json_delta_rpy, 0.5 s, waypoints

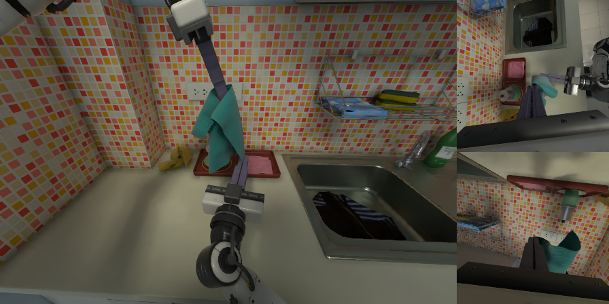R 546 -20 184, 97 -18 13, 18 98 0, 2. L 548 36 371, 23 -30 -93, -97 -13 -20, 2. Base. Head 3 31. Camera 160 5 452, 85 4 -52, 5 -100 0

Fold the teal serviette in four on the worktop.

{"right": {"position": {"x": -8.2, "y": -18.2, "z": 1.7}, "rotation": {"roll": 0.0, "pitch": 0.1, "yaw": 16.5}, "grip": 0.02}, "left": {"position": {"x": 0.3, "y": -4.1, "z": -3.4}, "grip": 0.03}, "base": {"forward": 0.0, "left": -0.1, "turn_left": 0.0}, "head": {"pan": 0.0, "tilt": 0.1}}
